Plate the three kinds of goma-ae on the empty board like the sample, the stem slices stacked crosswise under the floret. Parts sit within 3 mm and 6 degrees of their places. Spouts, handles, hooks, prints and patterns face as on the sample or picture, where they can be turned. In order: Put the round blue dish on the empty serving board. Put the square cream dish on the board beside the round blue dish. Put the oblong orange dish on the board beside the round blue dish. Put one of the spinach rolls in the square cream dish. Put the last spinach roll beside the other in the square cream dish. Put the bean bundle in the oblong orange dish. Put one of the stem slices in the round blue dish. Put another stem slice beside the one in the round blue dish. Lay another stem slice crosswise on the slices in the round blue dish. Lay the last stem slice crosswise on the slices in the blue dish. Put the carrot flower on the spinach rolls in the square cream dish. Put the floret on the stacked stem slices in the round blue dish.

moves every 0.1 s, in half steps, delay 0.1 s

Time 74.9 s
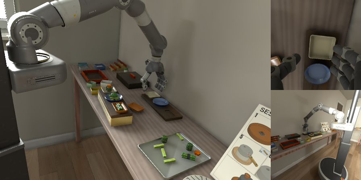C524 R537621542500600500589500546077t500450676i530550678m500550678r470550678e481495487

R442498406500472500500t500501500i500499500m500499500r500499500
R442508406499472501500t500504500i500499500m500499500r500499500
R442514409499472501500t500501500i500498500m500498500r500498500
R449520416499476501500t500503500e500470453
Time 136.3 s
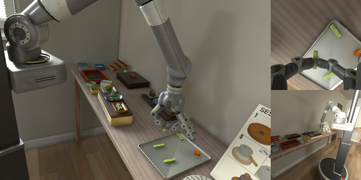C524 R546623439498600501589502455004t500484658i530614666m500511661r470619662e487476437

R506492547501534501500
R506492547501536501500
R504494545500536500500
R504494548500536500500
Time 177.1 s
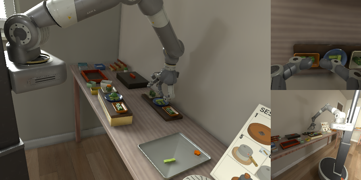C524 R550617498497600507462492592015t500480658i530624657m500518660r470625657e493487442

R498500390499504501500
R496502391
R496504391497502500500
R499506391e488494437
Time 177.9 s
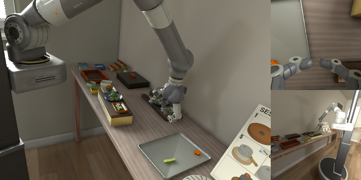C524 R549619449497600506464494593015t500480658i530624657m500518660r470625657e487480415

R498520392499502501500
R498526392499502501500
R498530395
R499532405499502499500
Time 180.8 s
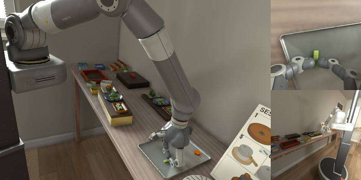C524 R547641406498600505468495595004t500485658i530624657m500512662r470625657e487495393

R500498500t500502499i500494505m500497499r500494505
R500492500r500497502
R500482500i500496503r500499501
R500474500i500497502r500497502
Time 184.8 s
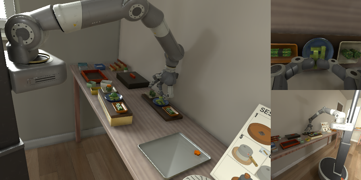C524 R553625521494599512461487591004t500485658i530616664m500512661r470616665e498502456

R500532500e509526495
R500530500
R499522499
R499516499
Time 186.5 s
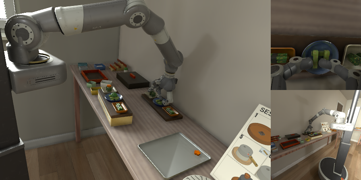C524 R553634521494599513460486590013t500481658i530619662m500517661r470618663e500508456

R500498500i500503497r500505496
R500492500r500505496
R500486500i500501499
R500478500i500503497
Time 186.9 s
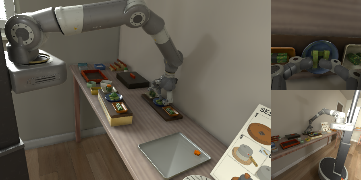C524 R553633521494599513460486590013t500480658i530622660m500517660r470623659e500507455

R499472501i500503497
R499470501i500504496
R500472500i500503497
R501480499i500503497
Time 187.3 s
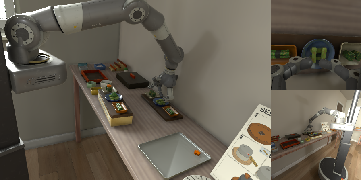C524 R553627521494599513460486590013t500480658i530620661m500517660r470624657e499503455

hold
hold
R499500501i500503497
Ri500503497
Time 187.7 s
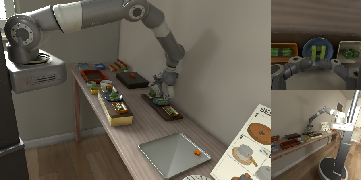C524 R553625521494599513460485590013t500480658i530619662m500517660r470624657e498502454

R500494494t500492499i500506494m500509500
R503486483
R511480462499502499500
R518478434497504500500m500503500
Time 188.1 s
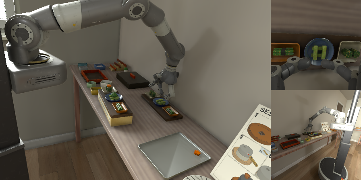C524 R554623519495599513460486591026t500475658i530618662m500524660r470625657e498500453

R523478413497506500500
R526482402496506498500
R526488399496506498500
R527494400496506498500
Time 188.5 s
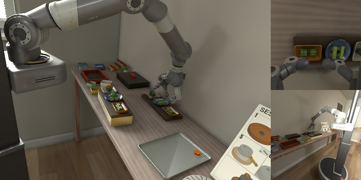C524 R559619499496599511464489592029t500473657i530619662m500525660r470625657e497495444

R527498400496506498500
R527500398494506500500
R527504398494508500500
R527508400496508498500
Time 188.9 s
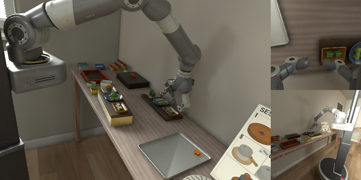C524 R565618477498600508468492594029t500472657i530619662m500525660r470625657e496492433

R526510399496506498500e502510452
R526510399494506500500
R527514400494506500500
R527518400496508498500
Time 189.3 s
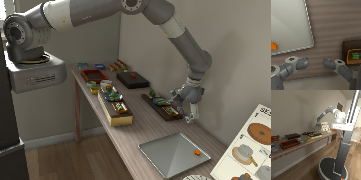C524 R571620455498600505473495596029t500472657i530619662m500525660r470625657e496494424

R526522402496508498500
R526526402496506498500
R524530409496506498500
R522530421496504498500
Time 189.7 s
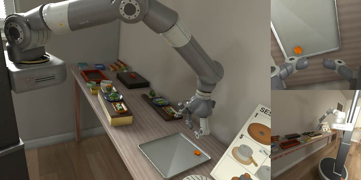C524 R577626433499600502478498598029t500472657i530619662m500525660r470625657e497500416

R516528438496504498500
R510526464
R506516483
R500508494
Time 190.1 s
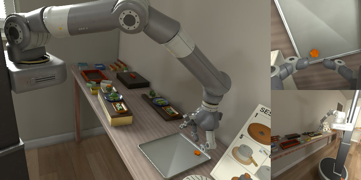C524 R580632422499600500480499598029t500472657i530619662m500525660r470625657e499507411

hold
hold
hold
R501500501500496500500
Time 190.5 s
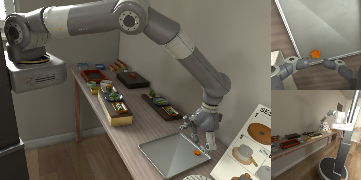C524 R580632421500600500480500598029t500472657i530619662m500525660r470625657e499508411

R501502501500490500500
R500502500500482500500
R500506500499478499500
R500518500499486499500
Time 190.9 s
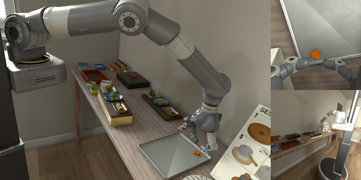C524 R580633421500600500471500596029t500472657i530619662m500525660r470625657e499508411

R499528501500496500500
R500530500
R500526500
R500520500
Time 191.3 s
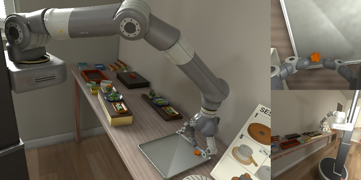C524 R580638421500600500467500594029t500472657i530619662m500525660r470625657e500512411

R500514500
hold
hold
hold
hold
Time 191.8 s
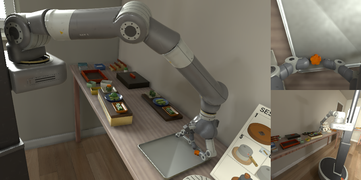C524 R580641421500600500467500594029t500472657i530619662m500525660r470625657e500514411

Rt500506501m500496500
Rt500507501m500495500
Rm500495500
Rt500504500m500495500
Rt500503500m500495500
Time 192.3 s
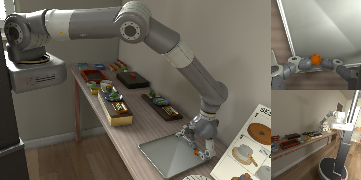C524 R580641421500600500467500594019t500478658i530619662m500521660r470625657e500514411

Rt500498499m500499499
Rt500499499i500504497m500498499r500497502
Rt500501498i500503498m500497498r500496504
Ri500501499r500494505
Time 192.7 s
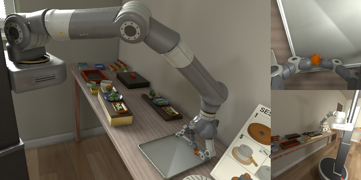C524 R580641421500600500467500594018t500478658i530620661m500519660r470623658e500514411

Rr500494504
Rr500496503
Ri500501499r500497502
hold
hold
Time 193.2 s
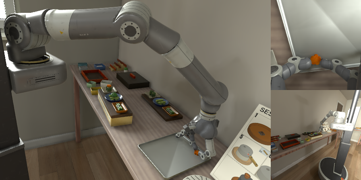C524 R580641421500600500467500594018t500478658i530616664m500519660r470616664e500514411

hold
R500494500
R500488500
R500478500
R500472500
R500466500
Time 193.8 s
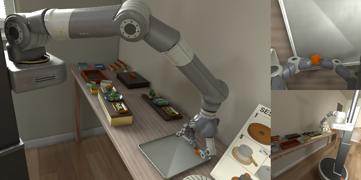C524 R580638421500600500467500594018t500478658i530616664m500519660r470616664e500512411

R499468501
R500480500
R500494500
hold
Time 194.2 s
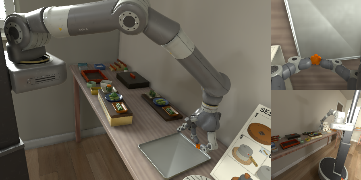C524 R580632421501600500467500594018t500478658i530616664m500519660r470616664e499508411

hold
R495488513500498500500e497492497
R491476528
R484468553500496500500
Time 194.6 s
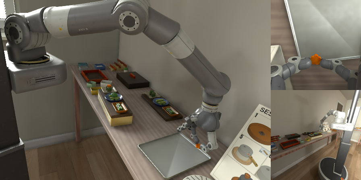C524 R580631422500600500466500594018t500478658i530616664m500519660r470616664e498507411

R476466580500492500500
R472464595500492500500
R469466601500492500500
R469470601500490503500
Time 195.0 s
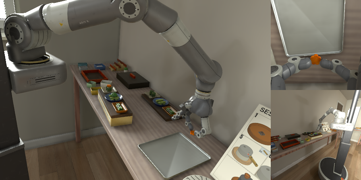C524 R575624438501600500462500593018t500478658i530616664m500519660r470616664e497498417

R467474602500490503500
R468480604501490501500
R468480604500490500500
R467484605500490500500
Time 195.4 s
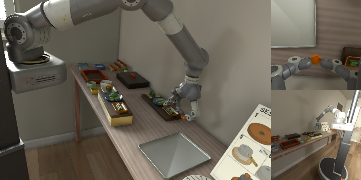C524 R568618460500600500455500589018t500478658i530616664m500519660r470616664e495491427

R468486607501490501500e497492547
R468488604501490501500e499498545
R468490604500490500500e497498549
R467492605500490500500
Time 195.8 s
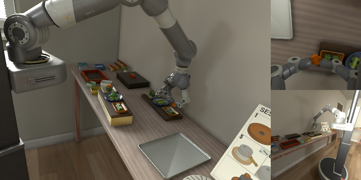C524 R561615483500600500449500586018t500478658i530616664m500519660r470616664e495488438

R467492608501490501500
R470496605500490500500
R468498604500490500500
R467502605501490499500
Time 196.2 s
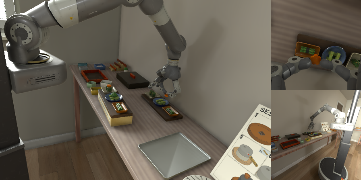C524 R554614507500600500442500582018t500478658i530616664m500519660r470616664e494489451

R467504605501490499500
R468508604500490500500
R468514604500492500500
R472518595503492500500
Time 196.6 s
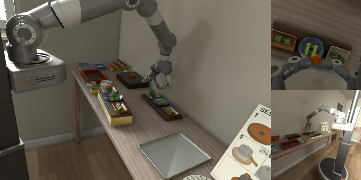C524 R547615530500600500436500577018t500478658i530616664m500519660r470616664e492494466

R475518581503492500500
R483518555
R490518534500498500500
R497512514
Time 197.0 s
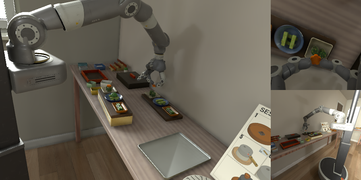C524 R542619547500600500432500574018t500478658i530616664m500519660r470616664e490502478

hold
R499500499501500499500
hold
hold
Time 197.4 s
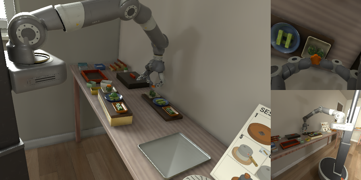C524 R541620549500600500432500574018t500478658i530616664m500519660r470616664e490503479

R503514500
R503526500
R501532501
R501530501
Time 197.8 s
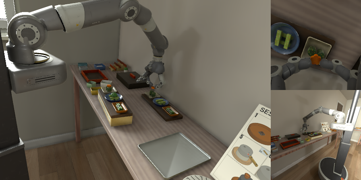C524 R541623549500600500432500574018t500478658i530616664m500519660r470616664e490505480

R500524500499500499500
R501516499
Re506510497
hold
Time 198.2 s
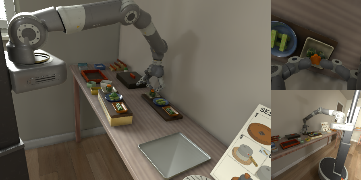C524 R542628549500600500432500573018t500478658i530616664m500519660r470616664e491509481

hold
hold
hold
hold
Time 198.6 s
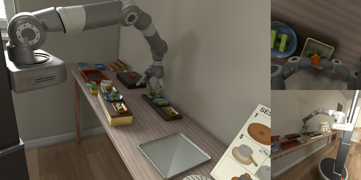C524 R542629549500600500432500573018t500478658i530616664m500519660r470616664e491510480

R500500500501500501500
hold
hold
hold
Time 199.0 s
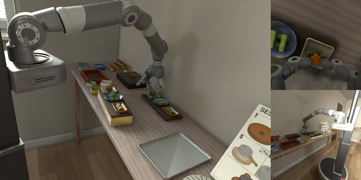C524 R542629549500600500432500574018t500478658i530616664m500519660r470616664e491510480

Rt500501500i500502499m500498499
R500498500t500501500i500501500m500499500
Rt500498500m500502500
R500496500t500497500m500503500
R500490500i500499501
